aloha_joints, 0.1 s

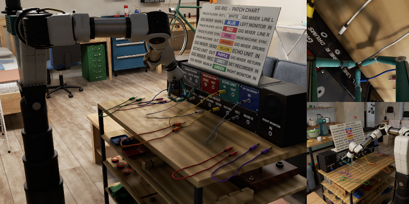R joints 92 21 -121 92 58 -54 -27, 726 -41 24, 47 0 -88, -38 90 -20, 18, tips 0 -15 167, 15 9 168, -13 7 167. Torso joints 411. Base. Camera -212 -1421 569, 45 84 -31, 88 -48 -2
[1.611, 0.364, -2.113, 1.599, 1.006, -0.950, -0.469, 0.10, 0.000, -0.015, 0.167, 0.015, 0.009, 0.168, -0.013, 0.007, 0.167, 0.411, 0.000, 0.000, 0.000]

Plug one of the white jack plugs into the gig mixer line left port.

[1.654, 0.393, -2.096, 1.677, 1.075, -0.993, -0.484, 0.11, 0.000, -0.015, 0.167, 0.014, 0.008, 0.168, -0.012, 0.007, 0.168, 0.411, 0.000, 0.000, 0.000]
